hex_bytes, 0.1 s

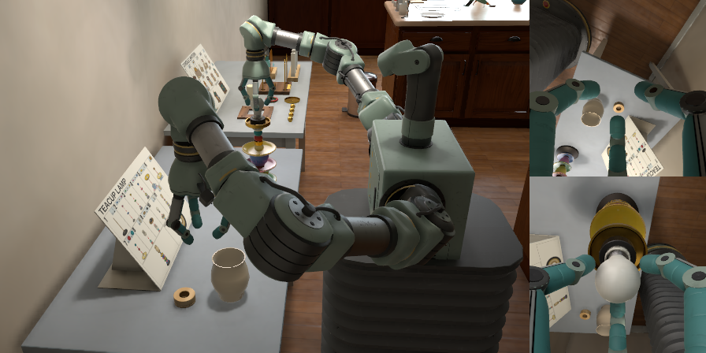R -41 570 1612, 0 100 0, 84 0 -54, 52, tips 0 -35 146, 30 17 146, -29 17 147. L -130 505 761, 0 100 0, -65 0 -76, 41, tips 0 28 146, 25 -15 146, -25 -15 146. Base. Camera 1704, -1 47 89, 100 3 0

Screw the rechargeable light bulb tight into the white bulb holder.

8047F67FF7FB7FF541A1E800800800800800800800800800800800800800800800B58800800800800800800800800800800800800
